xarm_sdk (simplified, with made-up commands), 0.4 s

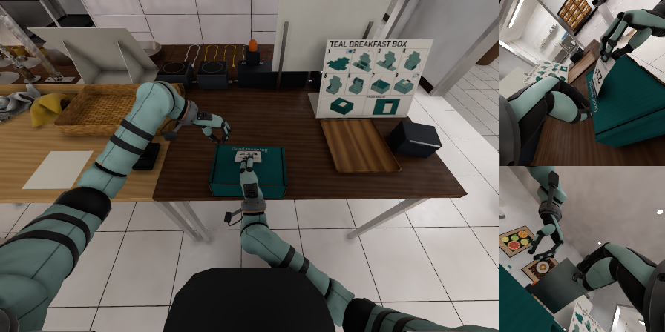R 452 5 931, 98 -1 -18, 18 10 98, 0, tips 13 34 103, 18 41 104, 3 40 105. L 533 89 928, 3 -17 -98, -21 96 -17, 5, tips 13 -31 105, 18 -48 105, 3 -48 105. Base. Head 0 47. Camera 140 1 1350, 57 0 -82, 0 -100 0
right.set_servo_cartesian([452.2, 5.4, 930.7, 100.5, 5.9, 90.5])
right.set_gripper_position(0)
right.move_thumb(13.5, 34.4, 102.6)
right.move_index(17.8, 41.4, 104.5)
right.move_middle(3.1, 40.3, 104.6)
left.set_servo_cartesian([532.9, 89.4, 927.9, -170.0, -0.2, -167.5])
left.set_gripper_position(51)
left.move_thumb(12.8, -30.7, 104.6)
left.move_index(17.8, -48.0, 105.1)
left.move_middle(3.1, -48.4, 105.3)
base.move(0.0, 0.0, 0.0)
head.move(0.0, 47.4)

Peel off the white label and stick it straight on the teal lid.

right.set_servo_cartesian([445.5, 6.0, 909.3, 104.5, 5.9, 90.9])
right.move_thumb(16.6, 59.6, 88.6)
right.move_index(15.8, 22.9, 93.8)
right.move_middle(4.9, 27.9, 96.7)
left.set_servo_cartesian([532.8, 89.8, 927.9, -170.0, -0.2, -167.5])
left.move_thumb(12.8, -30.6, 104.6)
left.move_index(17.8, -48.0, 105.0)
left.move_middle(3.1, -48.5, 104.9)
base.move(0.2, -0.1, 0.0)
